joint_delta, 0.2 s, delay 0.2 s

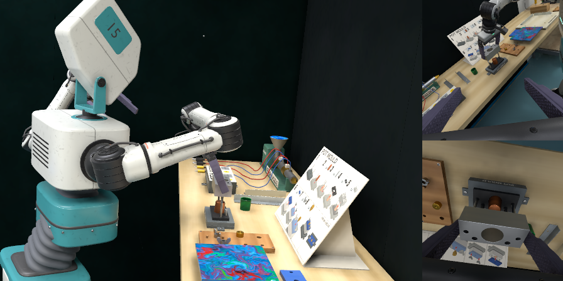R joints 107 14 -93 94 -99 99 -73, 516 -61 1032, 40 -22 -89, 48 88 0, 120. L joints -4 68 62 112 -48 100 -40, 314 341 1199, 42 -77 -48, -91 -35 -22, 128. Torso joints 341. Base. Camera -412 -1364 1493, 54 82 -19, 84 -54 8

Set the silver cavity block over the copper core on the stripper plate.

R479501484515479484519490 L500499501501500501500500 B500500500
